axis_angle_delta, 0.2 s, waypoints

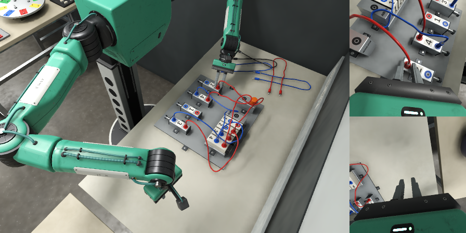R 566 -439 215, 1 1 -100, -12 -99 -1, 20. L 418 199 62, 15 -55 -82, -96 -27 0, 20. Base. Camera 725 -598 956, -34 46 -82, 81 59 -1

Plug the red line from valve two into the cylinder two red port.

right position: 0.0 0.0 -0.1
left position: 0.0 0.0 0.0; rotation: 0.98 0.19 -0.08 0.1; gripper: 2.7
base: 0.0 0.0 0.0
